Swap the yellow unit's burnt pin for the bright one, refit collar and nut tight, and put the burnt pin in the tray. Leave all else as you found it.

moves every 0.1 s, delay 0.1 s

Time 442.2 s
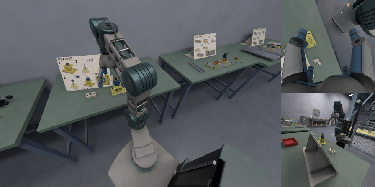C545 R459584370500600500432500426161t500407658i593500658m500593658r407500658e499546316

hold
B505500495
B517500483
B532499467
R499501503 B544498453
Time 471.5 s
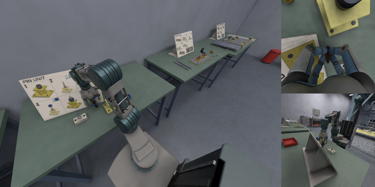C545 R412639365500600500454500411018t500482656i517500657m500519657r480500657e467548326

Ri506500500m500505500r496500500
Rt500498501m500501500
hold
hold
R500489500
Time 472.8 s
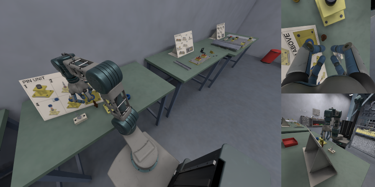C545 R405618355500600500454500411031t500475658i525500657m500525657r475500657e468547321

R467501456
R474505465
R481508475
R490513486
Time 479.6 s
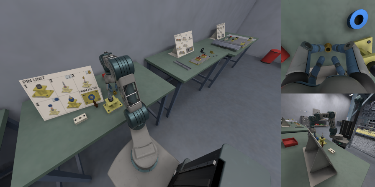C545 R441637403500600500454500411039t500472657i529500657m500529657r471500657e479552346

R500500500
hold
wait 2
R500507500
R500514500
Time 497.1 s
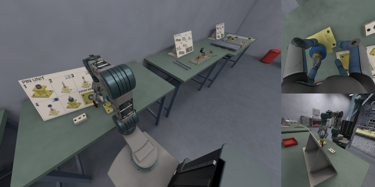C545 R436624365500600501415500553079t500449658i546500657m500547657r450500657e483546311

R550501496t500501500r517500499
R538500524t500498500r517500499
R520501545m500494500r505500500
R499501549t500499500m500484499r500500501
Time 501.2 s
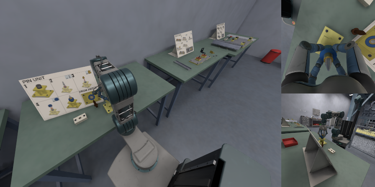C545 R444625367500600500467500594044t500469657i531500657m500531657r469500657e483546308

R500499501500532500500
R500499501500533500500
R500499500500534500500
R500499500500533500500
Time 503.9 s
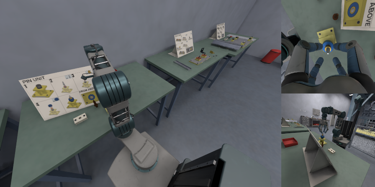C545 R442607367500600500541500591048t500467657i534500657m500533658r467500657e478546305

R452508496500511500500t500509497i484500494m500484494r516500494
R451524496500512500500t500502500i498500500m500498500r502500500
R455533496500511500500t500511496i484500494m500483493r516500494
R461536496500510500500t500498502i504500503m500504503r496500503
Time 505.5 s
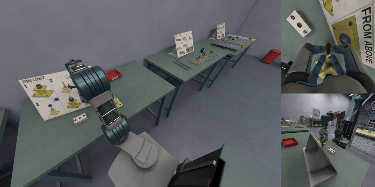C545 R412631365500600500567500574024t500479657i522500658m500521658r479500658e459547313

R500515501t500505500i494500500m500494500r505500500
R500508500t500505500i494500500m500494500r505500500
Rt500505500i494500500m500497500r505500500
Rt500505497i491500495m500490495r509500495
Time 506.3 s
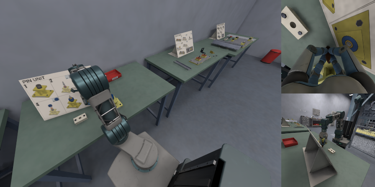C545 R412639365500600500567500574009t500486656i514500657m500514658r486500657e457548315

R500488500
R500476500
R501462501
R501452502
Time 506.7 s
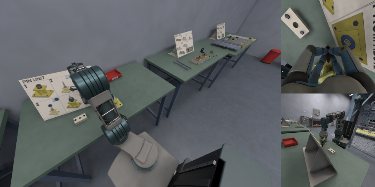C545 R412634365500600500567500574009t500486656i514500657m500514657r486500657e459548314

R503449506501499500500
R505450513502499501500
R509456525503497502500
R514464536505496503500
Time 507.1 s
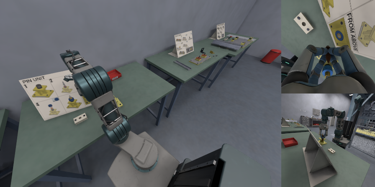C545 R413614367499600502566499575009t500486656i514500657m500514657r486500657e462547313

R518475546507495503500
R520483551508494503500
R521488553509494503500
R521489554509494504500
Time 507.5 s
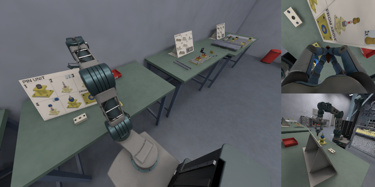C545 R419602385494599510561495579009t500486656i514500657m500514657r486500657e463547320

R520490553510494504500
R519492554510494504500
R514498555510494503500
R508505556510494503500
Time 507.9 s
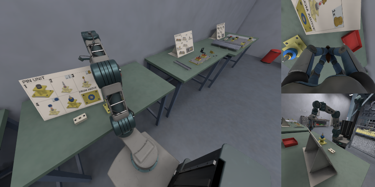C545 R427598408488597522554487583009t500486656i514500657m500514657r486500657e468549330

R500515554510494503500
R493522551510495503500
R488528549510495502500
R485531547510495501500
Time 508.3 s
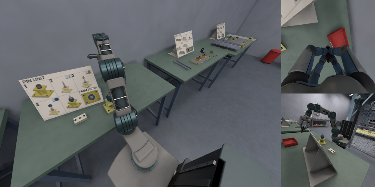C545 R428603431482592534548478585009t500486656i514500657m500514657r486500657e469553343

R484532546510496501500t500525484i460501467r540501467
R484531545510496502500
R484531545509496502500
R485529543509496501500
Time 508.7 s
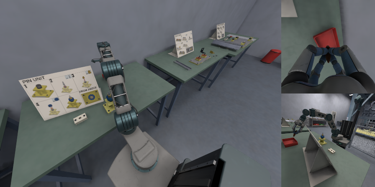C545 R422616450478587544542468585009t500486656i514500657m500514657r486500657e465562355

R487524533507497501500
R491515521505498501500
R495506510
hold
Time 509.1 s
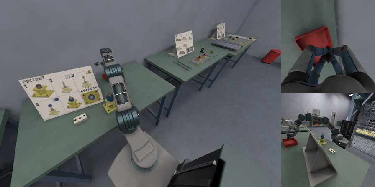C545 R418626464476583550539461583009t500486656i514500657m500514657r486500657e462573365

R499500500
R500500499501500500500
hold
R499499500
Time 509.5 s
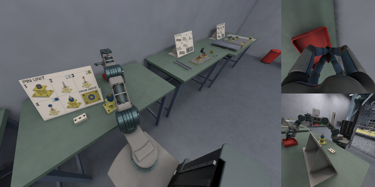C545 R417626465475582551539460583009t500486656i514500657m500514657r486500657e462573366

hold
hold
R500509500
R499519501
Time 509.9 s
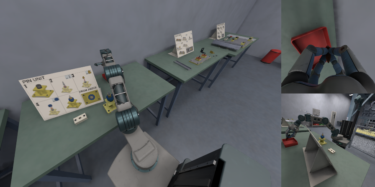C545 R417626466475582552539460583009t500486656i514500657m500514657r486500657e462573366

R498526503
R498525503
R499520501
R500514500t500519489i468501477m500466475r532501477
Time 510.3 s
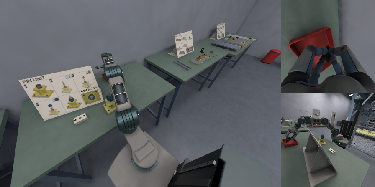C545 R416636467475582551539460583009t500486656i514500657m500514657r486500657e461576367

R500506500t500507497i488500494m500487494r512500494
Rt500499500i501500500m500501500r499500500
Rt500497500i503500500m500503500r497500500
Rt500495499i505500499m500505499r495500499
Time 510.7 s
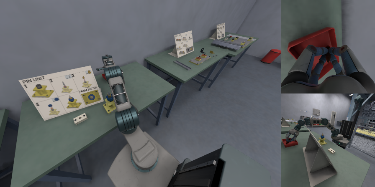C545 R416639467475582552539460583011t500485657i515500658m500515658r485500657e461576367

Rt500482500i518500499m500518499r483500499
Rt500482501r483500500
Rt500488501i512500500m500512500r489500500
Rt500498500m500504500
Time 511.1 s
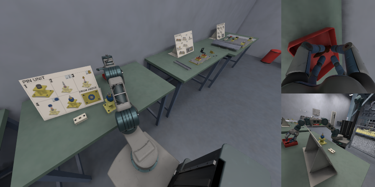C545 R416639467475582552539460583040t500470657i528500657m500529657r471500657e461576367

Rt500501500
hold
hold
hold
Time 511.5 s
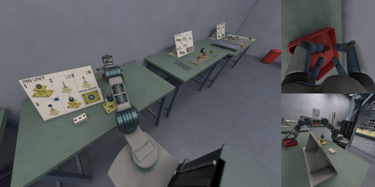C545 R416639467475582552539460583047t500467657i533500657m500533657r468500657e461576367

R500492500
R500483499t500493500i507500500m500507500r493500500
R502475496t500487500i513500500m500513500r487500500
R504471492
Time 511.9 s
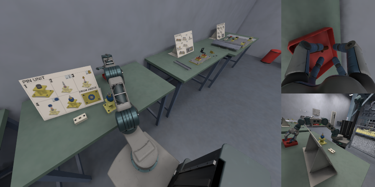C545 R416636466475582552539459583049t500466657i534500657m500534657r466500657e461576367

R506468488
R507466485
R508466484
R508468484
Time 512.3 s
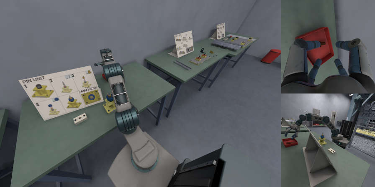C545 R418623462475582552539459583072t500454657i545500657m500545657r455500657e463568362

R506475487
R504483492
R502493496
R501498499
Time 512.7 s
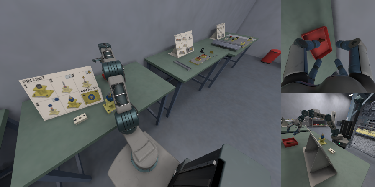C545 R421612457475582552539459583072t500454657i546500657m500546657r455500657e465563357

hold
hold
hold
hold
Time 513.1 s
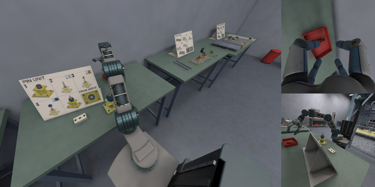C545 R421612456475582552539460583072t500454657i546500657m500546657r455500657e465562356

hold
hold
hold
hold
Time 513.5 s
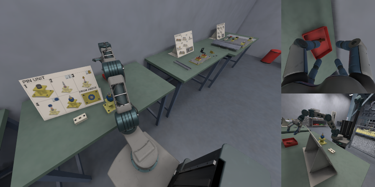C545 R421612456475582552539460583072t500454657i546500657m500546657r455500657e465562356

done
